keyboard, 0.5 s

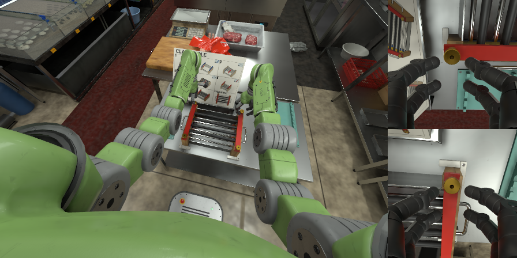R 282 648 492, 0 100 0, 99 0 -14, 32, tips 18 -24 146, 18 24 146, -18 24 146, -18 -24 146. L -14 648 582, 0 100 0, -24 0 -97, 32, tips 19 24 146, 18 -24 146, -18 -24 147, -18 24 146. Base. Head 13 60. Camera 798, 0 87 50, 100 0 0

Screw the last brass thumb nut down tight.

R> f23 x6 thumb 0 3 -1 index 0 -3 0 middle 0 -1 -1 ring 0 2 -1 L> d1 f22 w1 x1 index 0 1 0
